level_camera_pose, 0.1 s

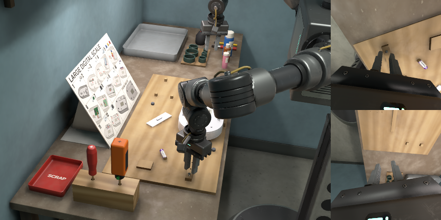R 238 736 1700, -1 99 14, -99 0 -12, 30. L 127 881 1055, 0 100 0, -73 0 68, 20. Base. Camera 936, 3 53 85, 100 -5 0
R560684675499599514401500488030 L532720514500600500427500568020 B500500500

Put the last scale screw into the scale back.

L532722513
